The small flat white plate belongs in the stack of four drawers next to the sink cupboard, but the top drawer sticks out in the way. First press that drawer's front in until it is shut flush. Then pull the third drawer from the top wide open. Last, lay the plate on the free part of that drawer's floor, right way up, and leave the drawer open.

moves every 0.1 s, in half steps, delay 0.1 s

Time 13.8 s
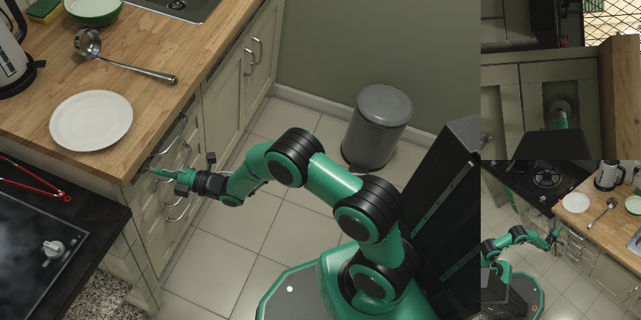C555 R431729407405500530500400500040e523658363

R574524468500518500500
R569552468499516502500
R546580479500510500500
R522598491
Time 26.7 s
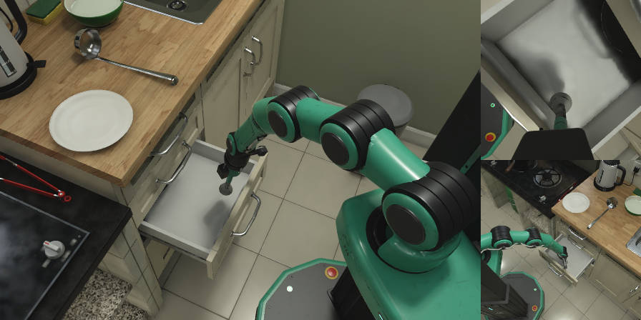C555 R489792425484599507448486584040e524657386

R526536488
R541516481
R547502481
R554502475
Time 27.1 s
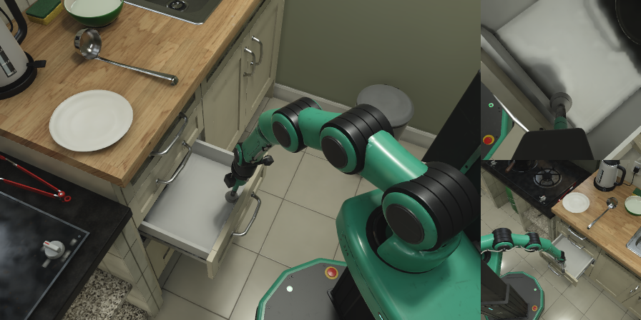C555 R495797423483598508448484584040e527659386

R566504467
R578504461
R589502456
R596502454
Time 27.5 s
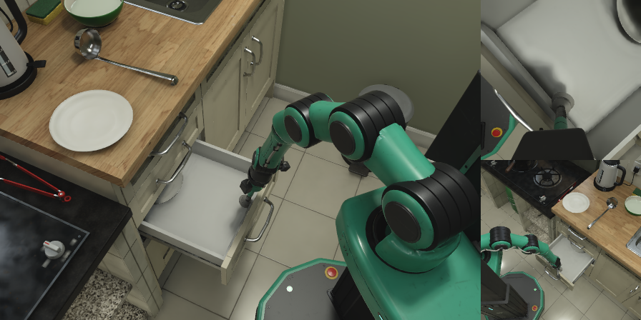C555 R509797416483598508448484584040e535656384

R598502453
R596502452
R591502457499500497500
R583502460
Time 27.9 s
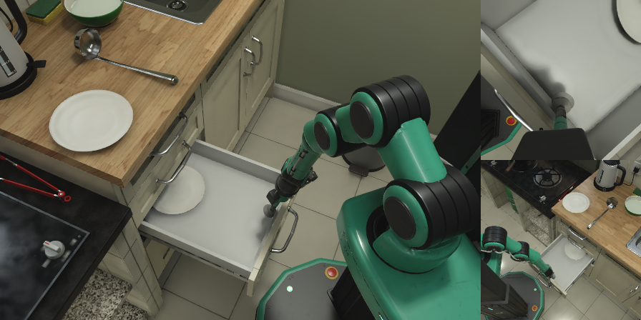C555 R528797408484598508448485584040e549655377

R570502466
R557502472
R542500477
R530500483
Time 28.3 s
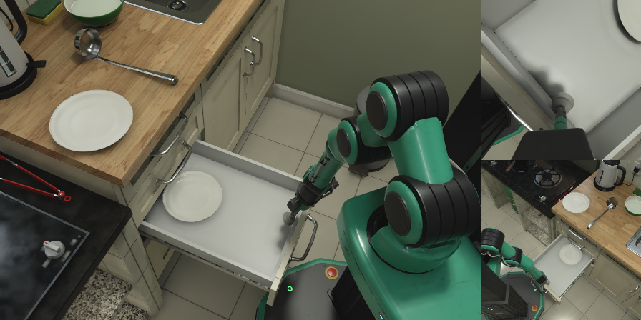C555 R541797402484598507448485584040e557654372

R516500491
R507502494
hold
hold
R486468503
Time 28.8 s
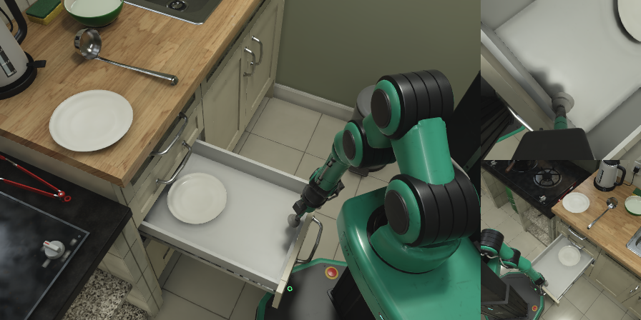C555 R543797401484598507448485584040e558654371

R471434510
R460410522
R458404516
R453400519499500502500
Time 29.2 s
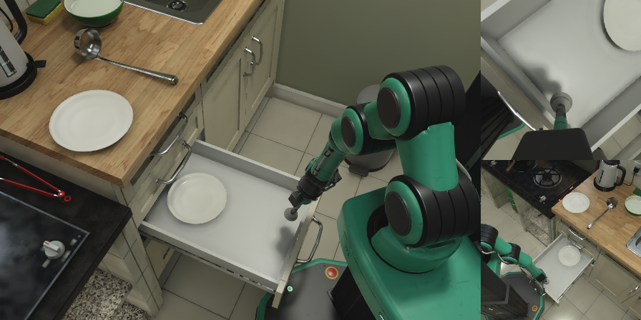C555 R537783404484598508448485584040e553638373

R446404519497498503500
R435410519495498507500
R427416518493498508500
R426418515493498506500
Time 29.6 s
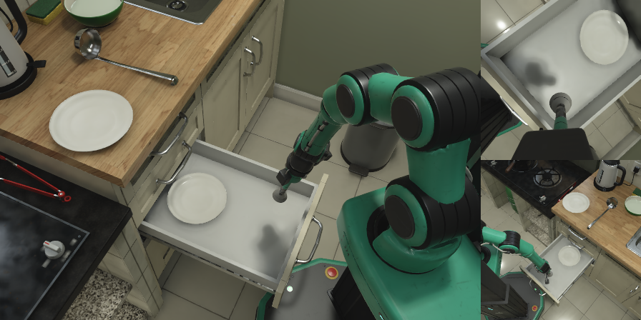C555 R524763408481598506448485584040e548621374

R426418515494498504500
R427418513494498504500
R427416513494498504500
R430414510496498505500
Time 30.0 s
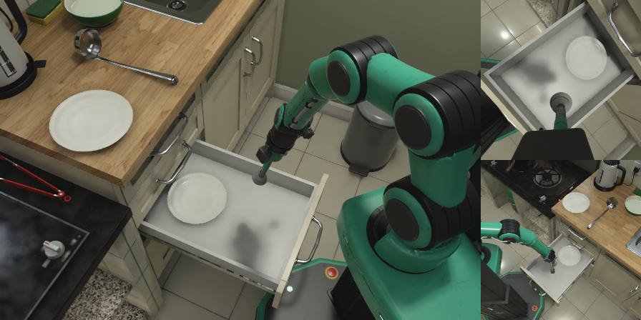C555 R509745411478598502447486584040e542608373

R431412509497498503500
R431414507
R430414504497500501500
R430412504
